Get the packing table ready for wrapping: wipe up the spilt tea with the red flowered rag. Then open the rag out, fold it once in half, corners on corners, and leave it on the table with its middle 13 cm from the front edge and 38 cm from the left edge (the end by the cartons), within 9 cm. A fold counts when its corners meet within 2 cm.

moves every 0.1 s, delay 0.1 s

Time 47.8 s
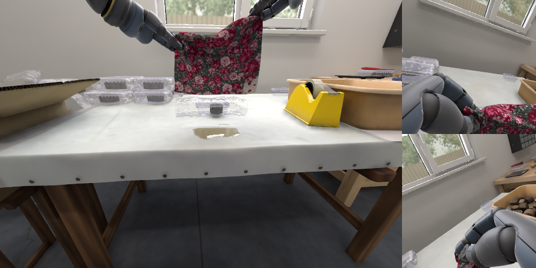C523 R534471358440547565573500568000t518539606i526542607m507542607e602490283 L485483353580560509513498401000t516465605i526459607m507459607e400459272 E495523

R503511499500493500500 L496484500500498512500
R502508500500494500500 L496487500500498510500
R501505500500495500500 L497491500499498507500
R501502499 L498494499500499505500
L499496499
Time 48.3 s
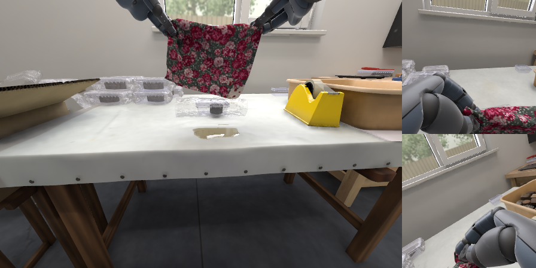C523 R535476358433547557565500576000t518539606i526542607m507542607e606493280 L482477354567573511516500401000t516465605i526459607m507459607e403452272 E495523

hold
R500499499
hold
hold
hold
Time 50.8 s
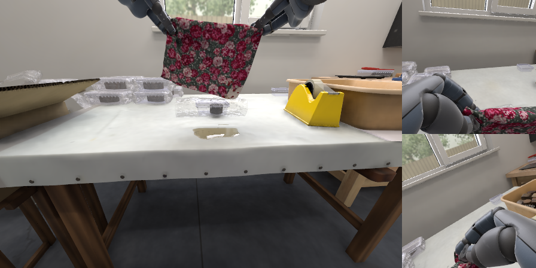C523 R535477358433547557565500576000t518539606i526542607m507542607e606493280 L482477354566574511516500401000t516465605i526459607m507459607e403452273 E495523

hold
hold
hold
hold
hold
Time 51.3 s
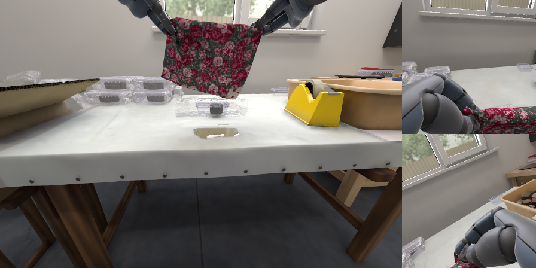C523 R535477358433547557565500576000t518539606i526542607m507542607e606493280 L482477354566574511516500401000t516465605i526459607m507459607e403452273 E495523

hold
hold
hold
hold
hold
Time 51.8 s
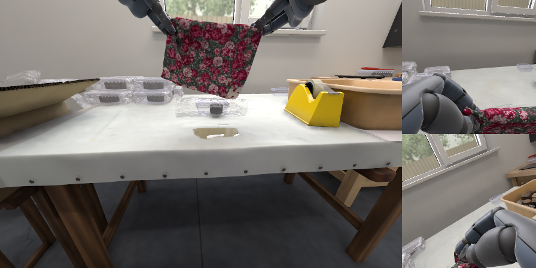C523 R535477358433547557565500576000t518539606i526542607m507542607e606493280 L482477354566574511516500401000t516465605i526459607m507459607e403452273 E495523

hold
hold
hold
hold
hold
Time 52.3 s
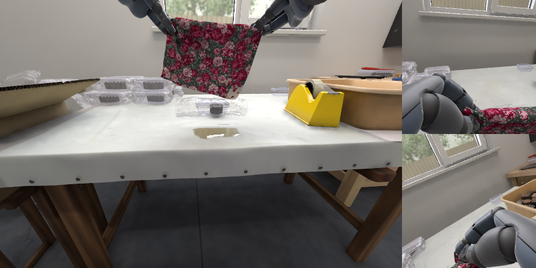C523 R535477358433547557565500576000t518539606i526542607m507542607e606493280 L482477354566574511516500401000t516465605i526459607m507459607e403452273 E495523

hold
hold
hold
hold
hold
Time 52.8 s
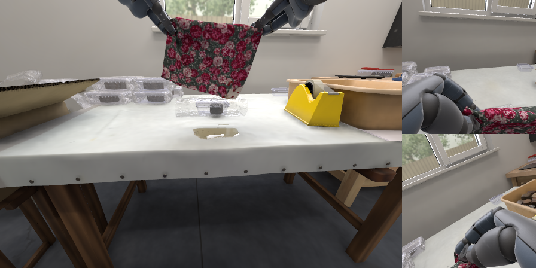C523 R535477358433547557565500576000t518539606i526542607m507542607e606493280 L482477354566574511516500401000t516465605i526459607m507459607e403452273 E495523

R499499499e501497500 L500500499
R499500499e501495498 Le504498501
Re500494495 Le504495499
Re499493493 L500499498e505494499
Re498492492 Le506494499
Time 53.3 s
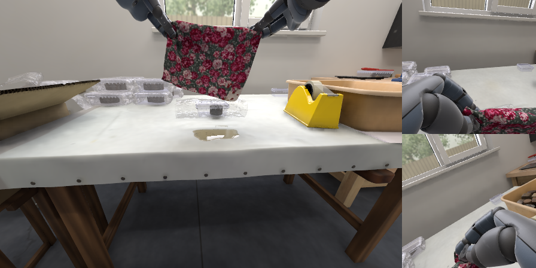C523 R535478358433547557565500576000t518539606i526542607m507542607e606491278 L482478354566574511516500401000t516465605i526459607m507459607e404451272 E495523

Re498491491 Le506493498
Re498489491 Le507492498
Re498488491 L500500498e507493498
R500499499e497489491 Le507493498
Re497490492 L500499498e507493498
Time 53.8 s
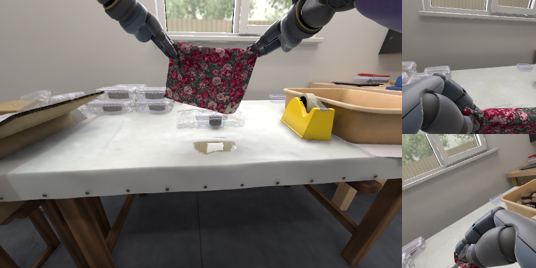C523 R533485362433547558565500576000t518539606i526542607m507542607e604491277 L480484358566574511516500401000t516465605i526459607m507459607e404452274 E495523

R499498499e497491494 Le506494499
Re497492496 L499499499e505496499
Le505496500
L500497498
hold
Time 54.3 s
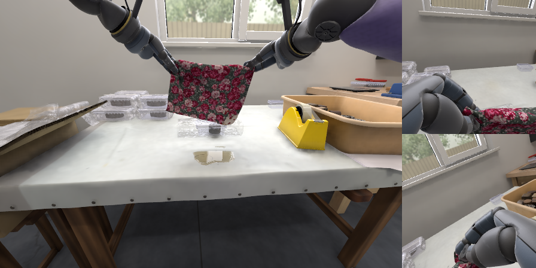C523 R535498361433547558565500576000t518539606i526542607m507542607e604501273 L482497357566574511516500401000t516465605i526459607m507459607e407461272 E495523

hold
hold
hold
hold
hold
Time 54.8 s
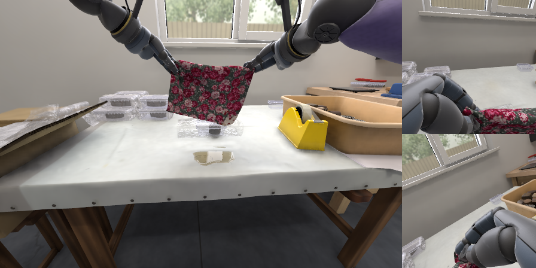C523 R533500361433547558565500576000t518539606i526542607m507542607e603503273 L481499357566574511516500401000t516465605i526459607m507459607e406463272 E495523

hold
hold
hold
hold
hold
